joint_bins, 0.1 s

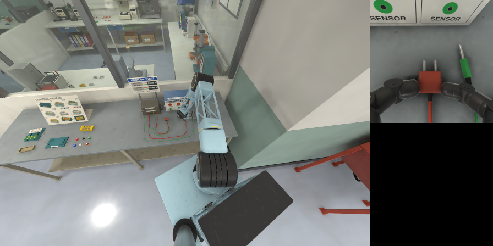R joints 30 83 16 88 42 -32 43, 783 -281 831, 42 -35 -84, -51 -86 11, 30, tips 0 -29 157, 30 121 160, 0 24 158, -30 121 160. Torso joints 829. Camera 3 167 1970, 50 -28 -82, -49 -87 0

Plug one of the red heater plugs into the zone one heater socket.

128 127 128 129 128 128 128 24 128 130 127 128 125 130 128 126 128 128 127 129 128
